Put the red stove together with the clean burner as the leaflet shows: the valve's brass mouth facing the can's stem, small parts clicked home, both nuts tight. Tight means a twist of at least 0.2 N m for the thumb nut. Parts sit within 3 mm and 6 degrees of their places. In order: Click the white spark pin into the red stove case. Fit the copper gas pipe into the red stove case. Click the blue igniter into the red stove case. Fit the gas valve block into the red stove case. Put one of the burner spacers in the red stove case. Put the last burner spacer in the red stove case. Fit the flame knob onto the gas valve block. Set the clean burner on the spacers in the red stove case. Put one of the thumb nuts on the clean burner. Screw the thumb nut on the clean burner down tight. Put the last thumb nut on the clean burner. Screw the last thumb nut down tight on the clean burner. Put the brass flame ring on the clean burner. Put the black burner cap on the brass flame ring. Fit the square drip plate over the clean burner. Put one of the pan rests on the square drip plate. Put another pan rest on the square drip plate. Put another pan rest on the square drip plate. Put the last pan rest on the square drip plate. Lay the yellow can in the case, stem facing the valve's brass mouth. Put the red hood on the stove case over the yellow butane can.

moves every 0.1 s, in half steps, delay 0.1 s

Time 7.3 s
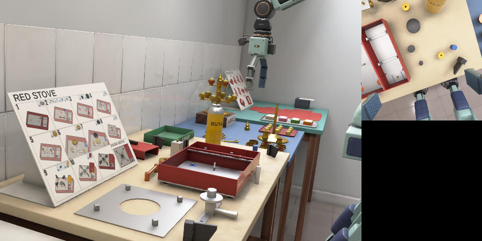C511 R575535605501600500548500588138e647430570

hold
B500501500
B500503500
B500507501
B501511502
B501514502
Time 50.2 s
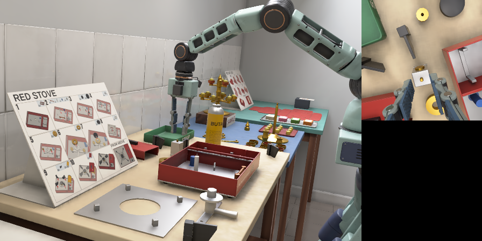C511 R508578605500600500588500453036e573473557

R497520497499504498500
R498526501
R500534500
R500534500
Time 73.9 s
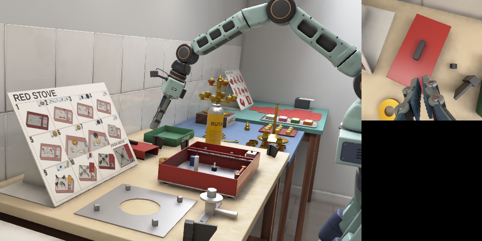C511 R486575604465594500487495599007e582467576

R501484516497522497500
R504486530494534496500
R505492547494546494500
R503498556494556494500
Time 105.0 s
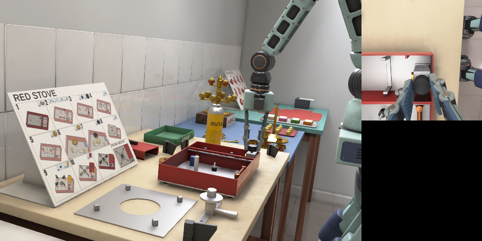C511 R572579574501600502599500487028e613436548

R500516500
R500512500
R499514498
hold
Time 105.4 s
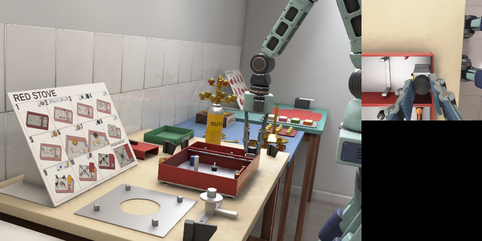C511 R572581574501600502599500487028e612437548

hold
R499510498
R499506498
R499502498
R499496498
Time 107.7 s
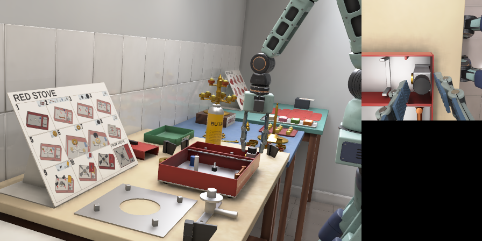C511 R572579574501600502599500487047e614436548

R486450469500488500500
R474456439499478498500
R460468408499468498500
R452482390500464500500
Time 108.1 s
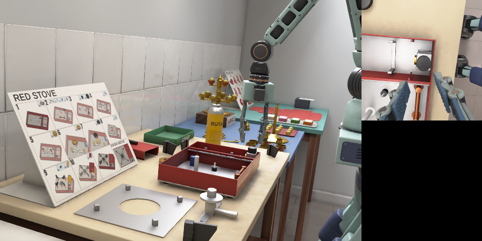C511 R566569562501600502600499502047e621433544

R447490381500462500500
R446494379497462499500
R448498378497464499500
R448500378498462501500
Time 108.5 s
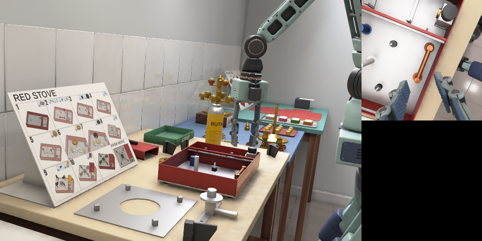C511 R555568537501600502595498530047e616436536

R447502376496462501500
R446504379496462501500
R447506383496462501500
R448508380498462501500
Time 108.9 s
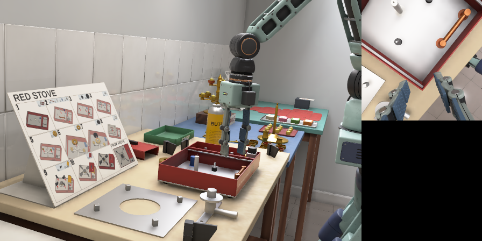C511 R543568510501600501583499556047e607442527

R452512391498466501500
R456516405496470501500
R464522421496474501500
R472526440499478503500
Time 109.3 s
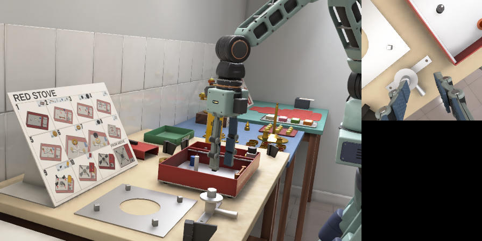C511 R534571491501600500569499572047e600449519

R484528463499484503500
R492528482499490503500
R496518495498496501500
R497506499498498501500
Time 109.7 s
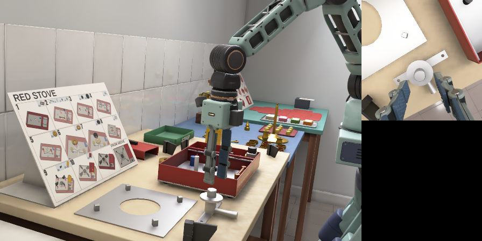C511 R531577483500600501561499579047e595456515

hold
hold
R496512501500502500494
R492526502503502501500
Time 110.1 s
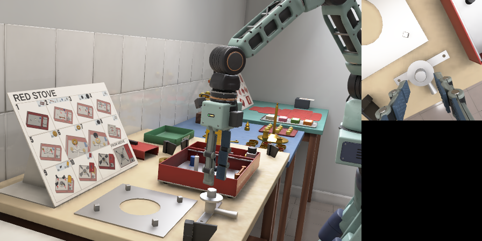C511 R530578483500600500561500579046e594457515

R494534502503502501500
R498532501
R500526500
R500520500
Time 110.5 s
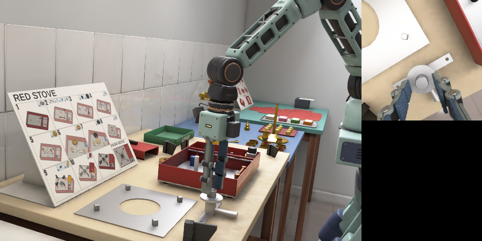C511 R529584484500600501561499579041e592459513

R500512500
hold
hold
hold
R500500500500500500471
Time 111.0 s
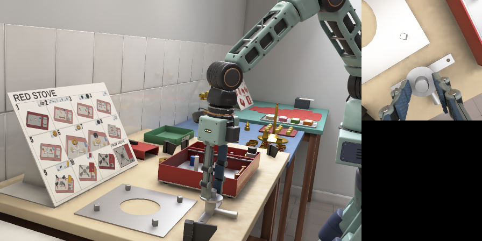C511 R529586484500600501561499579041e591461512

hold
hold
hold
hold
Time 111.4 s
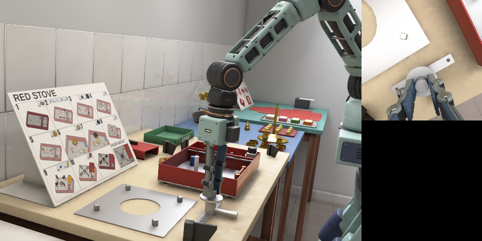C511 R529587484500600501561499579023e591461512

hold
R500488500
R500470500
R501444504
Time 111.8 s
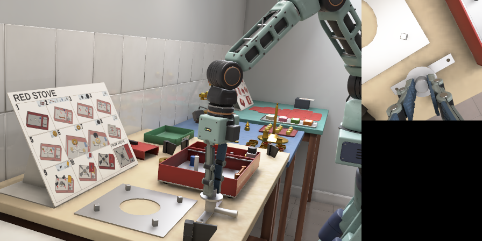C511 R529585484500600501561499579023e592460513

R501420510
R501412535
R503422573
R504440604499500498500
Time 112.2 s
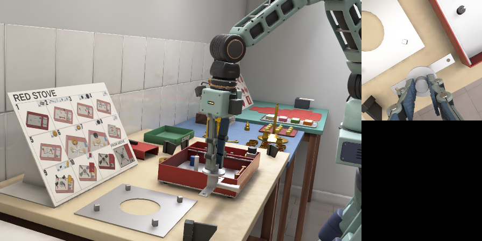C511 R530567492499600501561500579023e599450520

R506462622
R505480627
R506490628
R507496624
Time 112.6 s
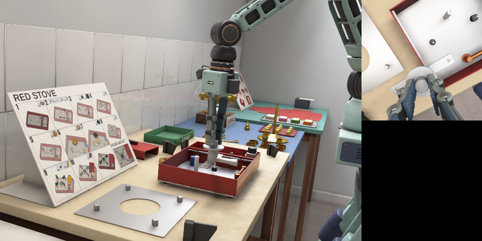C511 R531561519500600500561500579023e604443533

R505502614499500498500
R504510596
R504516577
R503520556
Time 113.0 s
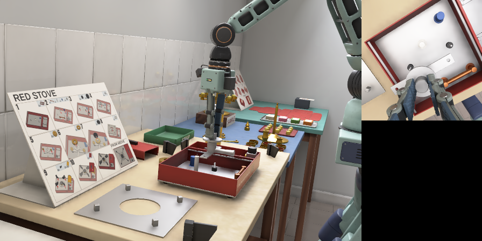C511 R533563540501600499561500579023e604441542

R501524535
R501520516
R499510504
hold
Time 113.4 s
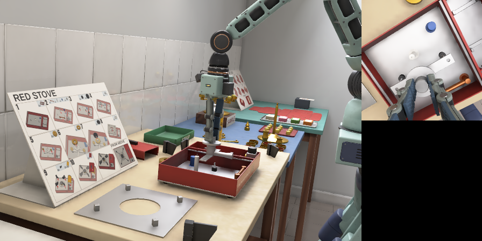C511 R533567545501600500561500579023e602442543

hold
hold
R500504500
R502512499
R502524499501498502500e491508490
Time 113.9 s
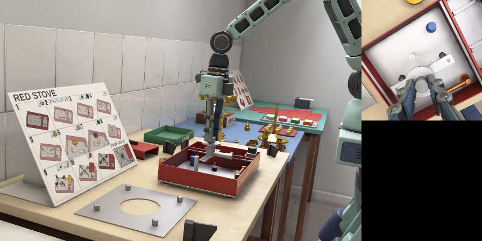C511 R533567545501600500561500579023e601443543

R500532500
R500534500500500500500
R500528500
R500514500
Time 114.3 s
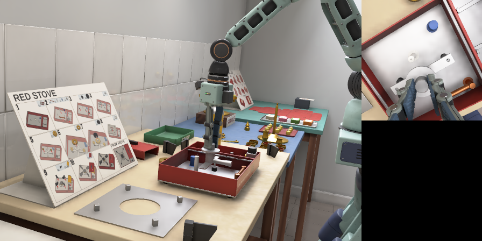C511 R533574545500600500561500579023e598446542

hold
hold
hold
R500500500
R500502500
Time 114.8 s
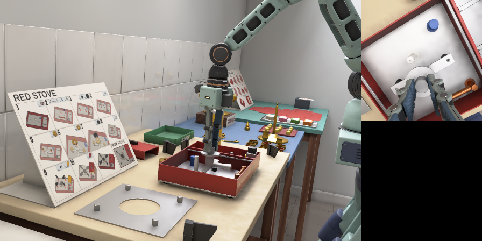C511 R533575545500600500561500579023e598446542

R498504501
R498506501500502500500
R500508500
R502510499
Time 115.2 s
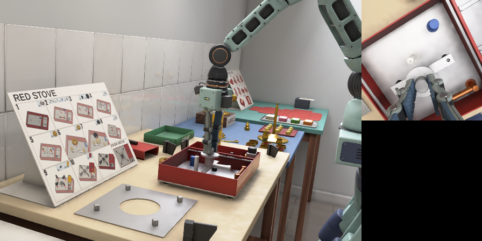C511 R533577545500600500562500579023e597446542

R500510500
R500510500
R500510500
R500512500
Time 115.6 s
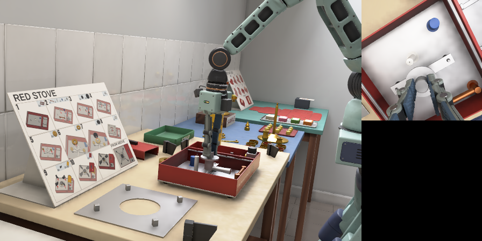C511 R533579545500600500562500579023e596447542

R500510500
R500506500
hold
hold
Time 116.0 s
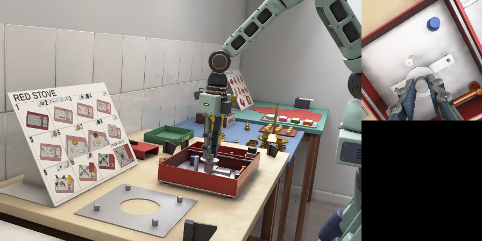C511 R533580545500600500562500579023e595448541

hold
hold
R500502500500500500520
hold
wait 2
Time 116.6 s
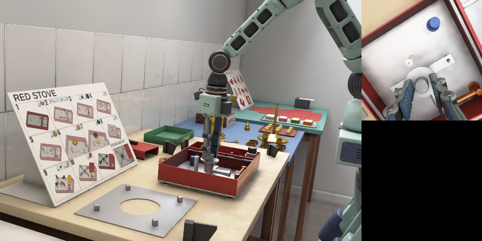C511 R533581545500600500562499579042e594448541

hold
hold
R500488500
R500470500
R509458514
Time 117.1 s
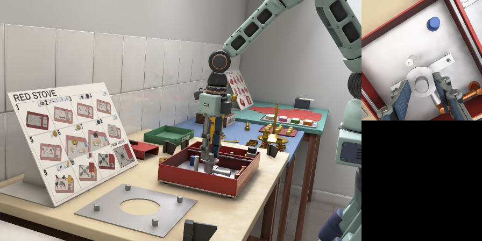C511 R533579545500600500562500579043e596447541

R528456539
R546464569500502500500
R561476592500504500500
R569488604
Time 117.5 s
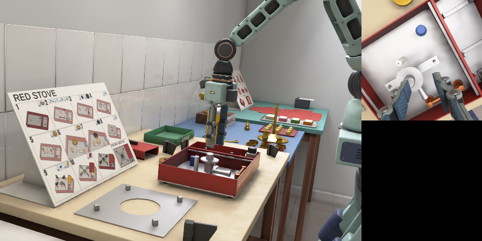C511 R538571553500600500562500578043e603442545

R571496607499502498500
R571500607501504497500
R571504607502504499500
R573508607
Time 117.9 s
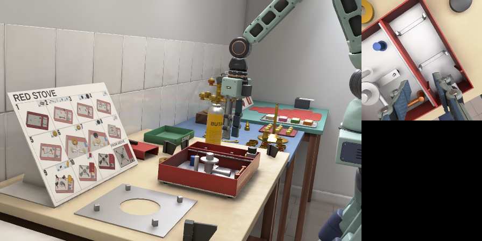C511 R556570579500600500564500577043e613436556

R573510607500504500500
R572514605
R570520606501504497500
R566530599
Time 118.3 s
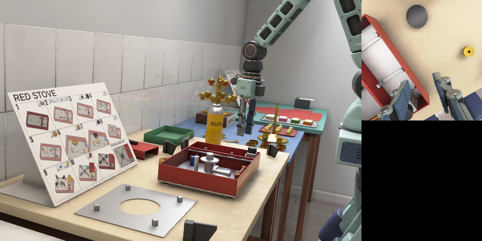C511 R570572599499600499566501575043e616436563

R558536586502502499500
R548544569502502499500
R533548548502502499500
R518546530502502499500
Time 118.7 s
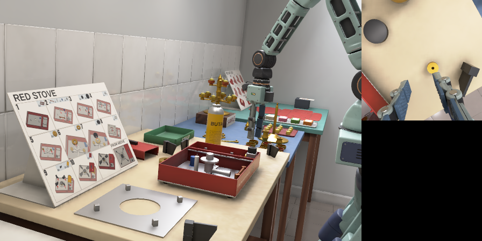C511 R583579617500600499567501574043e615440575

R509538514
R504524505
R500510500
hold
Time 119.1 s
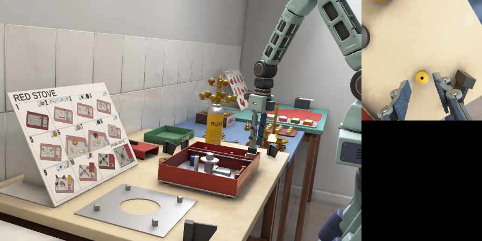C511 R586588622500600499568500573043e611444581

R500500500
hold
hold
R500514500500502500500
R501528502
